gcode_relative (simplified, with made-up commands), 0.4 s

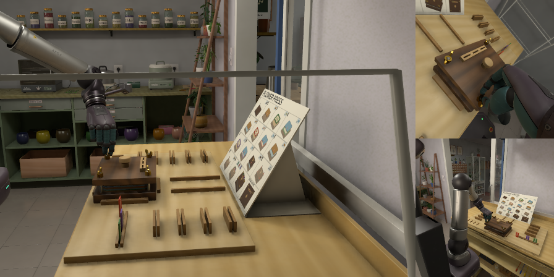R 457 82 105, 1 0 -100, 36 -93 0, 0, tips 5 39 121, 18 55 123, 7 44 67, -10 42 60, -22 41 54. Base. Camera 616 -1172 427, 10 97 -23, 99 -11 -1

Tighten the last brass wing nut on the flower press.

G91 G1 X-2.9 Y0.2 Z0.5 A-0.1 B0.3 C11.8 S4.7
M100 (thumb) -0.7 -5.5 0.3
M100 (index) -0.6 4.2 1.0
M100 (middle) 0.0 0.5 3.0
M100 (ring) 0.1 -0.6 3.5
M100 (little) 0.1 0.0 1.9
